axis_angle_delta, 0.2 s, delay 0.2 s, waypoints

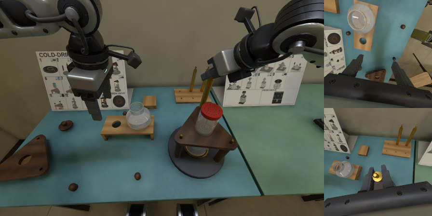R 454 -144 296, 60 28 -75, 42 -91 0, 18. L 358 163 263, 0 17 -98, -100 -1 0, 74. Base. Head 0 46. Camera 121 0 495, 69 0 -72, 0 -100 0

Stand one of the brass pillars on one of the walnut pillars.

right position: 0.0 0.0 -1.5; rotation: 0.35 -0.43 -0.83 0.4; gripper: 0.0
left position: 0.0 0.0 0.0; rotation: -0.99 0.12 0.09 0.4
base: 0.0 0.0 0.0
head: 0.0 0.1
